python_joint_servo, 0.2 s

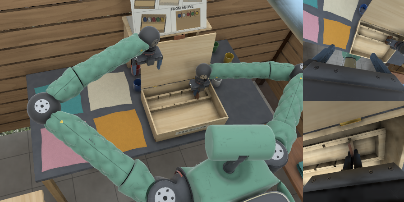R joints 92 56 -103 121 -96 79 -111, 644 -245 46, 0 0 -100, -6 -100 0, 5. L joints 115 41 -90 114 -66 97 -105, 634 100 405, 0 0 -100, 0 -100 0, 110. Torso joints 581. Base. Camera -169 453 1450, 50 -25 -83, -35 -93 7
right.servo_j([1.603, 0.986, -1.806, 2.114, -1.669, 1.379, -1.944])
right.gripper.move(0.005)
left.servo_j([2.012, 0.710, -1.570, 1.984, -1.150, 1.696, -1.841])
left.gripper.move(0.110)
torso.move(0.581)
base.move(0.000, 0.000, 0.000)

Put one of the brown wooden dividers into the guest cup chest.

right.servo_j([1.599, 0.985, -1.807, 2.113, -1.673, 1.376, -1.943])
right.gripper.move(0.000)
